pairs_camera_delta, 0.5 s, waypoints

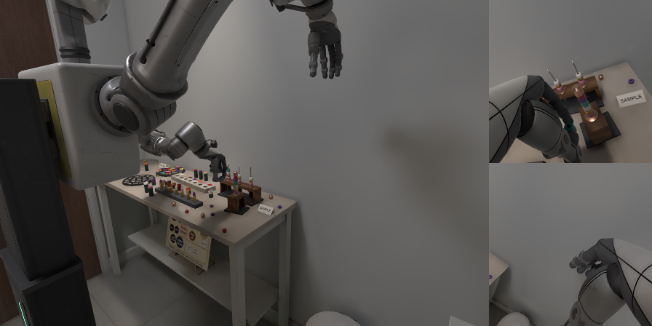R 210 -251 723, 2 96 27, 62 -23 75, 104, tips 9 -10 133, 25 112 135, 7 113 135, -11 113 131. L -93 68 1037, 19 96 20, -40 26 -88, 2, tips 18 -37 122, 19 -64 123, 7 -47 73, -11 -45 65. Base. Camera 1298, -2 -96 -27

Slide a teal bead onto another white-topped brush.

R: position x=+0 y=+0 z=+0 rotation rx=+0.0 ry=+0.0 rz=-0.1 | L: position x=+39 y=-86 z=+80 rotation rx=+0.4 ry=+2.7 rz=+1.2 grip=-2 thumb thumb_x=-1 thumb_y=-2 thumb_z=+0 index index_x=+0 index_y=+3 index_z=-1 middle middle_x=+0 middle_y=+0 middle_z=+0 ring ring_x=+0 ring_y=+0 ring_z=+0 | base forward=+0 left=+0 turn_left=+0.0
